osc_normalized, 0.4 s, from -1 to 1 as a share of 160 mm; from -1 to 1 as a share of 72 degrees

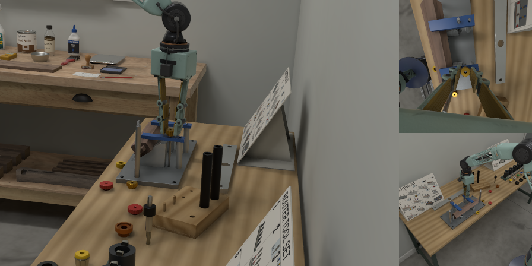R 823 -165 1000, 0 -1 -100, 78 -62 1, 31. Camera 386 -1909 1558, 28 91 -30, 96 -27 6

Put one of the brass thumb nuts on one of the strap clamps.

[-0.002, 0.002, 0.000, 0.001, -0.002, -0.491, 1.00]
